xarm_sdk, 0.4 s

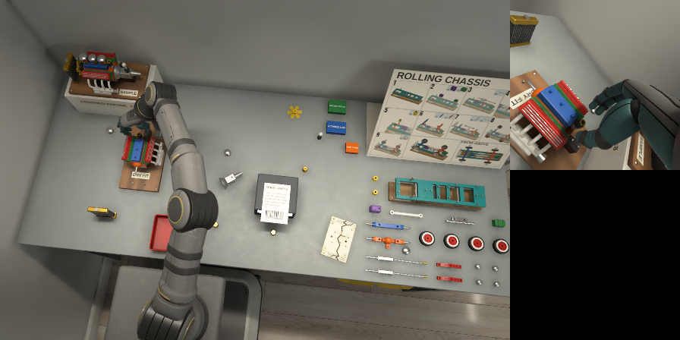R 549 200 129, 0 2 -100, -12 99 2, 38, tips 13 14 104, 18 65 106, 3 65 105. Base. Camera 136 -186 1153, 31 3 -95, 11 -99 0
arm.set_servo_cartesian([549.1, 200.3, 128.8, 178.8, 0.2, -173.0])
arm.set_gripper_position(401)
arm.move_thumb(12.6, 14.3, 104.4)
arm.move_index(17.8, 64.6, 105.6)
arm.move_middle(3.2, 65.3, 105.3)
base.move(0.0, 0.0, 0.0)

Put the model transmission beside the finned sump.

arm.set_servo_cartesian([523.4, 112.5, 141.9, 178.9, -0.2, -190.4])
arm.set_gripper_position(444)
arm.move_thumb(12.7, 11.9, 104.3)
arm.move_index(17.8, 66.4, 105.5)
arm.move_middle(3.2, 67.2, 105.3)
base.move(0.0, -0.1, 0.0)
